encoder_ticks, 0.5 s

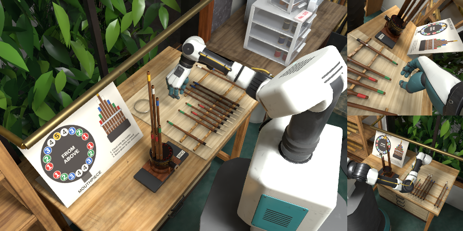R joints 20 52 84 81 -91 -72, 437 -469 127, 4 -10 -99, 35 93 -8, 14, tips 15 32 124, 23 61 125, 7 61 126, -10 40 66, -22 39 59. Torso joints 360. Base. Camera 90 448 1136, 24 -60 -76, -93 -38 0
2272,2644,2998,2968,1014,1226,14,15,32,124,23,61,125,7,61,126,-10,40,66,-22,39,59,360,0,0,2048

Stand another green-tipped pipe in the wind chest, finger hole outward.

2280,2601,2864,3017,987,1089,14,15,32,124,23,61,125,7,62,125,-10,40,66,-21,39,59,360,0,0,2048
